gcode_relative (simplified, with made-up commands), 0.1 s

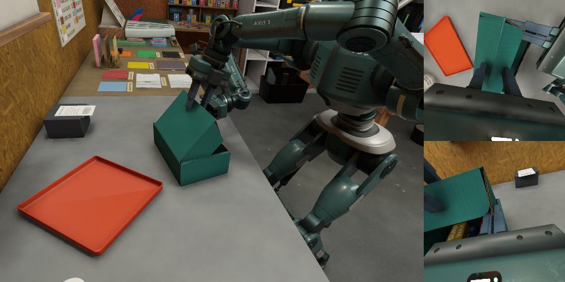R 540 -153 101, 99 0 -12, -1 -100 -4, 2. L 541 -74 163, 34 1 -94, -94 -4 -34, 35. Base. Camera 804 503 460, -41 -73 -54, -89 44 9

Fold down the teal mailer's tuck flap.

T1 G91 G1 X0.0 Y0.0 Z0.0 A0.0 B0.0 C0.0 S1.4
T2 G91 G1 X-2.3 Y-0.8 Z3.5 A0.0 B0.2 C0.2 S44.6
